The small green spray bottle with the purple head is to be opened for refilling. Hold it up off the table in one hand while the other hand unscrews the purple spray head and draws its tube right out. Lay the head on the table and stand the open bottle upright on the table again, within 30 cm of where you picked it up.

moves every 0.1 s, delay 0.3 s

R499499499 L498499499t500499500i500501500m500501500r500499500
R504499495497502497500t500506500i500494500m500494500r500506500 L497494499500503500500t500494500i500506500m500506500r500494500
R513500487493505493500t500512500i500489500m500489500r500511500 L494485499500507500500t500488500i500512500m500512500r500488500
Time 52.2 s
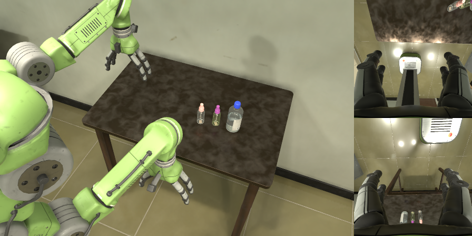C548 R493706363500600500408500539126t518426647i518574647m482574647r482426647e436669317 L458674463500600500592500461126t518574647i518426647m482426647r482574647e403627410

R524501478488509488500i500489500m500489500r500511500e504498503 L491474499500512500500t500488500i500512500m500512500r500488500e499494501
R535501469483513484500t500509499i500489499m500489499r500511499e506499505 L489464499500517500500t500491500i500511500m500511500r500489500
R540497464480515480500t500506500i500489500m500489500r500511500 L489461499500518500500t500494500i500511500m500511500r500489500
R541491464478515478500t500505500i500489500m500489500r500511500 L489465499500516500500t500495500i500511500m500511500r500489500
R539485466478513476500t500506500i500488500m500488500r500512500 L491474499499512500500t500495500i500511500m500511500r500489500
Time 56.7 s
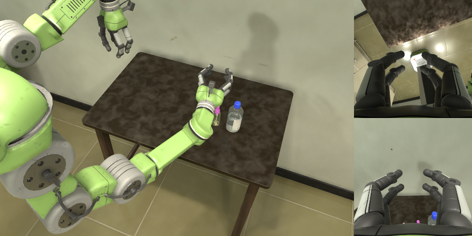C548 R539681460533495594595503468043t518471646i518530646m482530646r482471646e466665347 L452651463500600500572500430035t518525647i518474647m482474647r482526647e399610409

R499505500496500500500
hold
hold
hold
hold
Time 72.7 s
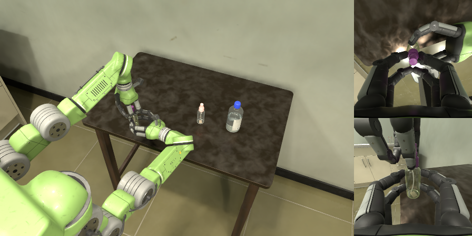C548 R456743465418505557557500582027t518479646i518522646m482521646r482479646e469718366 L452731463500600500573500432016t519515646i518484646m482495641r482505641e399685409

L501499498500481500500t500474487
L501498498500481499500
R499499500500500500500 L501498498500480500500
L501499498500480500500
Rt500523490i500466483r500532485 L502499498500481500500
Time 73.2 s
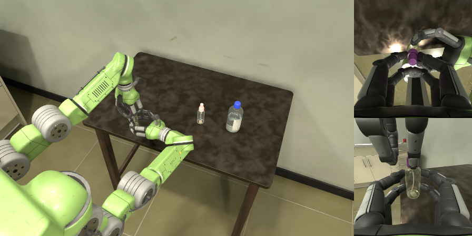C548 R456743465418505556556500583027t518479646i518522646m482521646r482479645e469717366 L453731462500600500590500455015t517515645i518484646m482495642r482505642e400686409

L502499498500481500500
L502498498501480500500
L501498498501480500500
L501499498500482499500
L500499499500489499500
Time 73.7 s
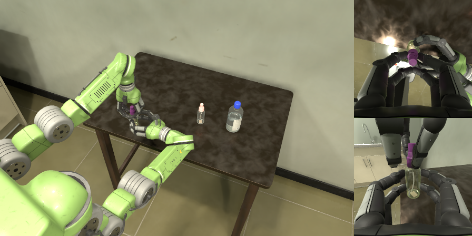C548 R456743465417505556556500583027t518479646i518522646m482522646r482479645e469717367 L455731461500600500600500492015t517515646i518484646m482495642r482505642e401688409

L499499499500496500500i499538477m500525484r500475484
L499499499500499500500i499538477
Li499538477
Li499538477
L498499499500498500500i499538477
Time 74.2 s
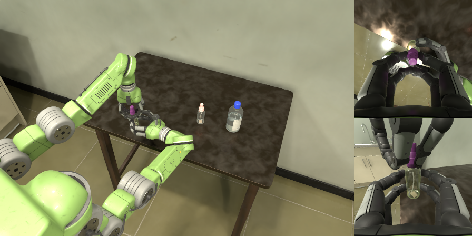C548 R456743465418505556557500582027t518479646i518522646m482522646r482479645e469717366 L456731461500600500600500506015t518515646i518484646m482495642r482505642e402689409

L500499499500488500500i499538477
L502498500500476500500i499538477
R499499499 L504498501500462500500i499538477
L506499502500450500500i499538477
L505499504500445500500i499538477
L504499505500444500500i498538477
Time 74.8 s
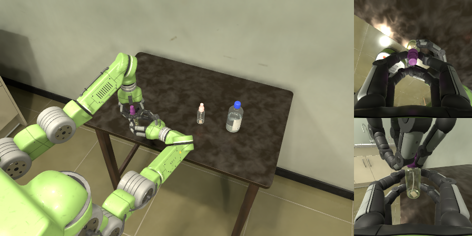C548 R456743465418505557557500582027t518479646i518522646m482522646r482479645e469717366 L457731462500600500595500531015t518515646i518484646m482495642r482505642e403689410

L502499507500444500500i498538477
L501498507501444500500i498538477
L499498507501444500500i498538477
L497498507500444499500i498538477
L496498507500444499500i498538477
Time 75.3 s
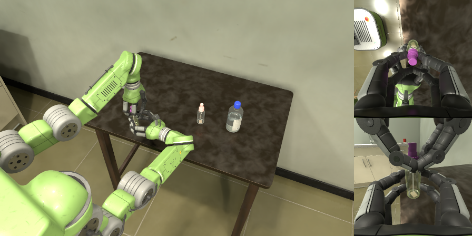C548 R456743465418505557557500582027t518479646i518522646m482522646r482479645e469718366 L460731465500600499525501597015t518515646i518484646m482495642r482505642e406689414

L494499506500444500500i498538477
L492499505500444500500i498538477
L491498504500444500500i498538477
L490498502500444500500i498538477
L490498501500444500500i498538477
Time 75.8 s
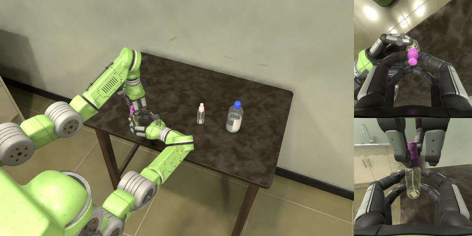C548 R456743465418505557557500582027t519479646i518522646m482522646r482479645e469718366 L458731469500600500430500571015t518515646i518484646m482495642r482505642e406689416

L490499499500444500500i498538477
L490499497500444500500i498538477
L490498495500447500500i498538478
L491498494500450500500t501474486i498538478
Ri500465482m500466483r500532486 L492498493500449500500i498538477
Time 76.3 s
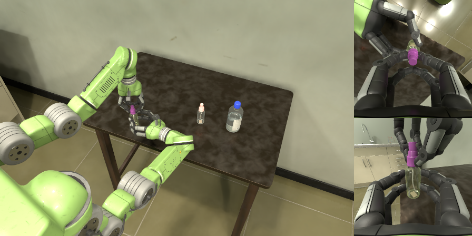C548 R456743465418505557557500582027t519479646i518522646m482522646r482479645e469717366 L454731470500600500403500476015t518515646i518484646m482495642r482505642e404694417

L493499492500446500500i498538478
L495499492500452500500i498538478
L496498493500463500500t500476488i498535481m500523486r500477486
L497498495500478500500t500489496i499517494m500511495r500489495
Lt500501500i500501500m500500501r500500501
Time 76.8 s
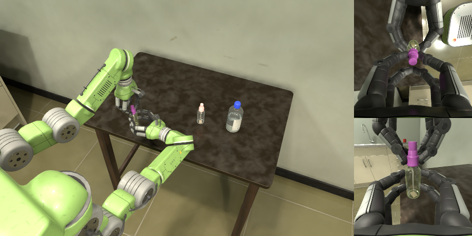C548 R456743465418505557557500582027t519479646i518522646m482522646r482479646e469717366 L451731468500600500464500407015t519515646i518484646m482495642r482505642e402696414

L498499499500498500500i500499500m500499500r500501500
Lt500501499i500499499m500499499r500501499
Lt500501499i500498499m500499499r500501499
Lt500503500i500497500m500497500r500503500
Lt500507500i500493500m500488502r500512502
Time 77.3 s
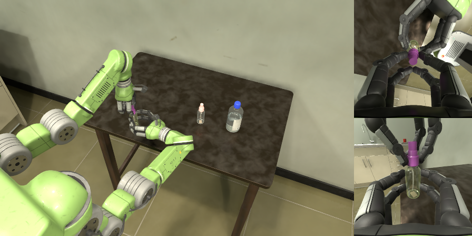C548 R456743465418505557557500582027t519479646i518522646m482521646r482479646e469717366 L451730467500600500490500400019t519518646i518482647m482493643r482507643e401696414

Lt500507500i500494500m500486503r500514503
Lt500504500i500496500m500487503r500513503
L498499498500501500500m500492502r500508502
L499499500500509500500t500499501
Re501500502 L500499501500520500500m500498501r500502501e500490502
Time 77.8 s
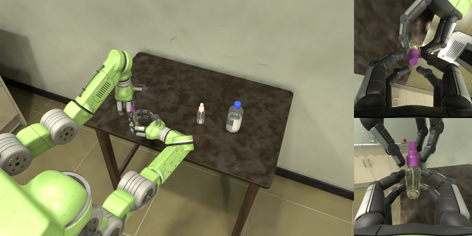C548 R456743465418505557557500582027t519479646i518522646m482521646r482479646e469717366 L451730467500600500490500400033t519525646i518476646m482479645r482521645e401696414

L502499503500534500500m500498501r500502501
L503499503500545499500
L504499502500551499500
L505498502500553500500
L505499500500554500500
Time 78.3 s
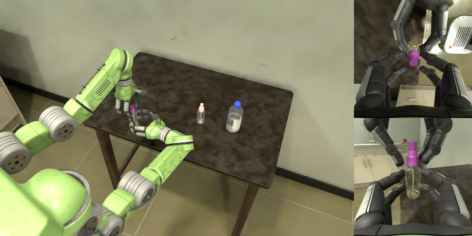C548 R456743465418505557557500582027t519479646i518522646m482521646r482479646e469718366 L452730468500600500439500421032t519524647i518476646m482476647r482524647e402692414

L504499498501554500500
L503499496501554499500
L502499495500554500500
L501499495500553500500
L500499496500553500500
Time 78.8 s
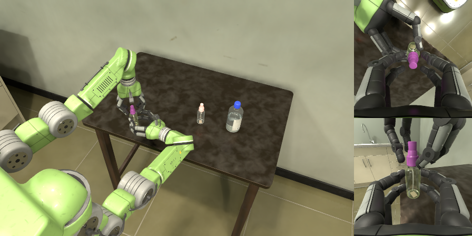C548 R456743465418505557557500582027t519479646i518522646m482521646r482479646e469718366 L455730468500600500400500499032t519524647i518476646m482475647r482525647e403687414

L498499496500554500500
L497499496500554500500
L497499496500553500500
L496499497500553500500
L495499499500554500500e498498500
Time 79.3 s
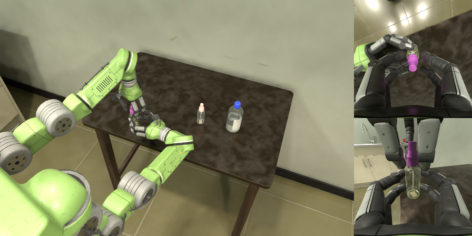C548 R456743465418505557557500582027t519479646i518522646m482521646r482479646e469718366 L456730466500600500453500588032t519524647i518476646m482475647r482525647e402683412

L495500500500554500500e498502503
L496499501500554500500e499501503
L497498502500554500500e500499503
L498499503500554500500
L499500503500554499500e501497504
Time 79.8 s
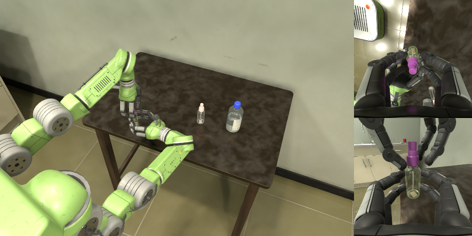C548 R456743465418505557557500582027t519479646i518522646m482521646r482479646e469718366 L454730466500600500539500592032t519524647i518476646m482475647r482525647e401681412

Re502496503 L500499503500554499500e502500504
L501499503501553500500e503499504
L503498503501553500500e504495503
L504500501500554500500e505496503
L506499500500554499500e505496503
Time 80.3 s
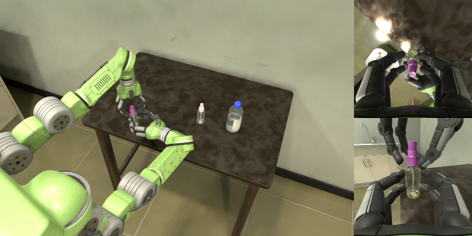C548 R456743465418505557557500582027t519479646i518522646m482521646r482479646e469717366 L455730469500600500598500518032t519524647i518476646m482475647r482525647e402680413

L506499499500554499500e505497502
L505498497500546500500e504496500
L503499497500536500500e503497500
L501499498500522499500
L499500498
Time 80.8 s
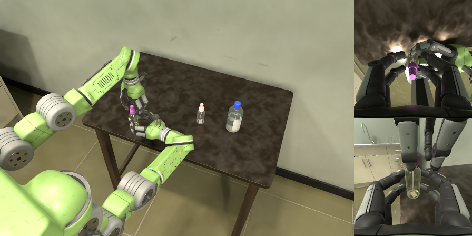C548 R456743465418505557557500582027t519479646i518522646m482521646r482479646e469718366 L459730469500600500567500426032t519524647i518476646m482475647r482525647e404678414

hold
L498499499500500500500
hold
Lt500498500m500502500r500498500
Lt500497499i500502500m500504499r500496499
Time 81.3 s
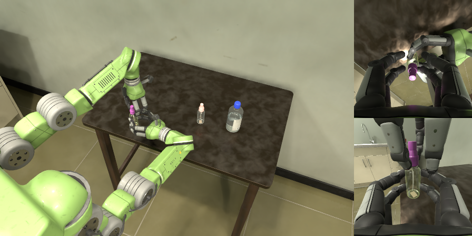C548 R456743465418505557557500582027t519479646i518522646m482521646r482479646e469718366 L459730469500600500556500417032t519524647i518476646m482475647r482525647e405677414

L497499499t500499500i500499501m500501500r500499500
Lt500495500i500504501m500505500r500495500
L497499498i500504500
Lt500495500i500505500m500505500r500495500
Rt500522491m500466482 Lt500496500i500506500m500505500r500495500
Lt500498499i500503499m500503499r500497499
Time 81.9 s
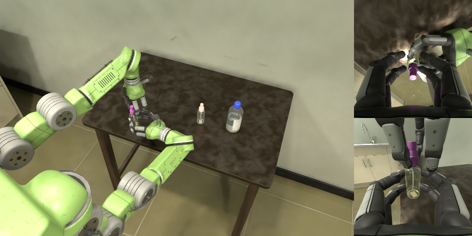C548 R456743465418505557557500582027t519479646i518522646m482521646r482479646e469718366 L459730468500600500556500417024t519519647i518479647m482481647r482519647e404678414

Lt500492497i500512496m500512496r500488496
Lt500487494i500518492m500520491r500480491
Lt500489495i500516493m500519492r500481492
L497499500500492500500t500506503i500493503m500501500r500499500
L496498502500480500500i500490505m500501501
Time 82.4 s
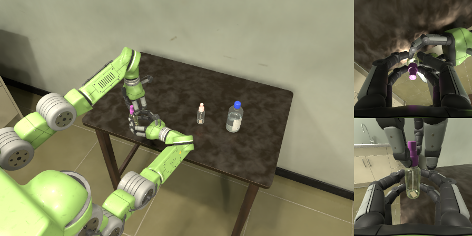C548 R456743465418505557557500582027t519478646i518521646m482521646r482478646e469718366 L459730468500600500556500417004t519510644i518490643m482483646r482517646e404678414

L494498503500465500500
L492499503500452500500r500497500
L491500502500446500500m500503499
L490499501500444500500r500496499
L490499499500444500500m500504499r500495499
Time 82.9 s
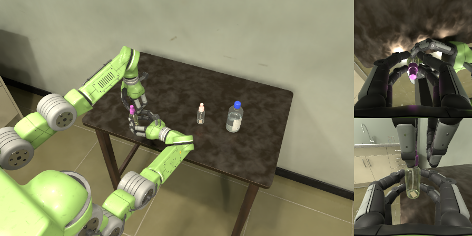C548 R456743465418505557557500582027t519478646i518521646m482521646r482478646e469718366 L457730470500600500592500462015t519516647i518485646m482482647r482518647e404680415

L490499498500443500500
L490499496500443501500m500505499r500495499
L491499495500444501500r500495499
L492499493500444500500m500506498
Re501500502 L493499492500444500500r500494498e496503496
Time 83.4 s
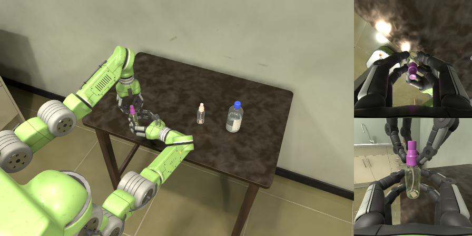C548 R456743465418505556557500582027t519478646i518521646m482521646r482478646e469718366 L453730470500600500585500552015t519516647i518485646m482482647r482517647e402688415

L495499491499444500500m500507498
Ri501466482m501467483r501533485 L497499490499444500500m500507498
L499500490499444500500m500507497
L501499491500444501500r500493497
L503499492500444501500m500508497
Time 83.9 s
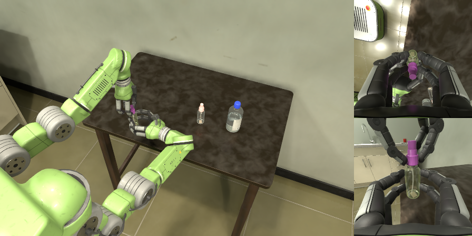C548 R456743465418505556556500583027t519478646i518521646m482521645r482478646e469718366 L450730466501600500499500600015t519516647i518485646m482482647r482517647e400693412

L504499492499444500500
L505499493499443499500m500509497
L505499495500443500500
L506498497500444500500m500509497r500493497
L507498498500444500500
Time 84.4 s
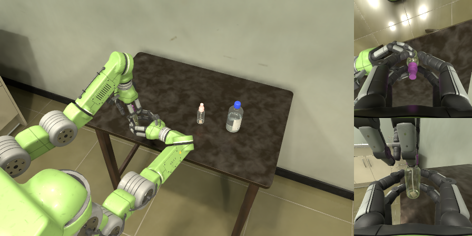C548 R456743465418505557557500582027t519478646i518521646m482521645r482478646e469718366 L453730462500600500413500550015t519516647i518485646m482483647r482517647e402695411

L507499500500444500500m500510497r500492497
L506499501500443499500
L505498503500443499500m500510497
L504498504500444500500
L502498505500452500500m500510497r500491497
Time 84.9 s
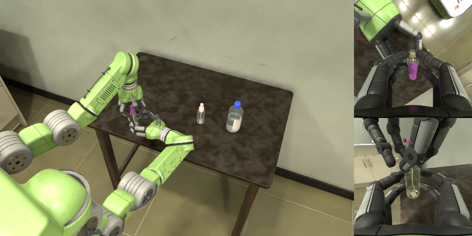C548 R456743465418505557557500582027t519478646i518521646m482521645r482478646e469718366 L457730462500600500413500450015t519516647i518485646m482483647r482517646e405695412

L500499503501463499500
L499496502501478499500m500510497r500490497
Rt500524490i501467483m501468484r501533485 L498492500
L498492499m500511496
L498496498500500500500r500489497
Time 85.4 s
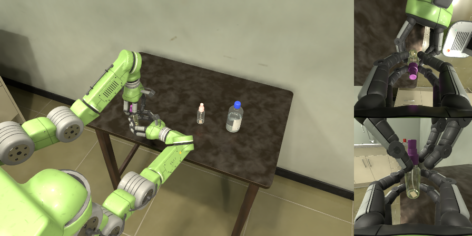C548 R456743465418505557557500582027t519478646i518521646m482521645r482478646e469718366 L459729465500600500473500404015t519516647i518485646m482484647r482517647e407693414

hold
Lr500488497
hold
L497494498r500487496
L497488498
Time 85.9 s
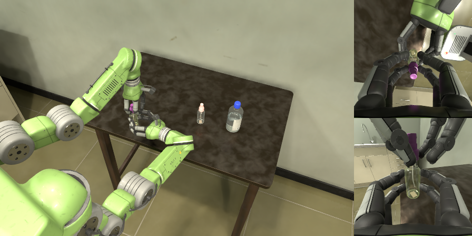C548 R456743465418505557557500582027t519478646i518521646m482521645r482478646e469718366 L459728465500600500473500404015t519516647i518485646m482484647r482517647e407691414

L498480499
L498474499m500511496r500487495
L497471498
L497470497r500486495
L497468498
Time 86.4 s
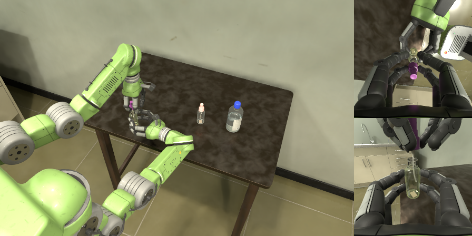C548 R456743465418505557557500582027t519478646i518521646m482521645r482478646e469718366 L460720465500600500473500404015t519516647i518485646m482484647r482517647e408686415

L498468499m500512496r500486495
L496476501501504501500
Re501500502 L492488503504511504500r500486494e499483497
Ri501467483m501468484r501534484 L487499507507521507500e499493493
Re501499502 L483504511510531510500e498501491
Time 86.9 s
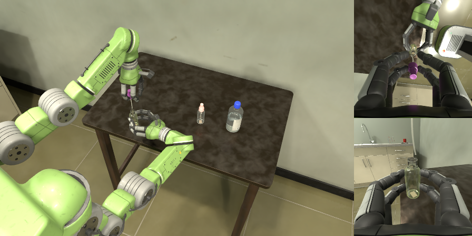C548 R456743465418505557557500582027t519478646i518521646m482521645r482478646e469718366 L459705465500600501471500404015t519516647i518485646m482483647r482517647e407671414

L481506513511536514500m500513495
L481506513510537516500m500514495
L482507512509537517500
L482509511508537519500
L482510511507537521500
